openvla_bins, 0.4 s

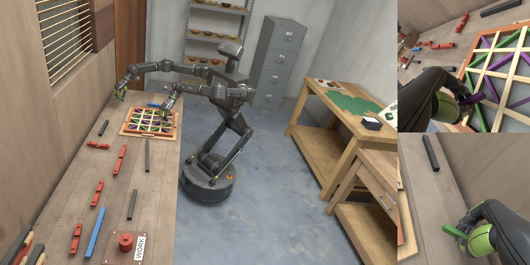R -574 -257 1893, -14 83 54, -71 30 -64, 7, tips 15 35 124, 24 56 125, 6 57 125, -10 41 59, -21 40 54. L -235 -100 1730, -11 86 49, 61 -33 72, 6, tips 15 -35 125, 24 -56 126, 6 -57 126, -10 -42 57, -22 -41 53. Base. Camera 984, 14 -83 -54

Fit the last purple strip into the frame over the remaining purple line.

183 138 113 129 127 127 0 128 128 128 128 128 128 128 128 128 127 129 127 128 129 126 102 100 180 118 140 134 0 128 128 128 128 128 128 128 128 128 128 128 128 128 128 128 128 128 128
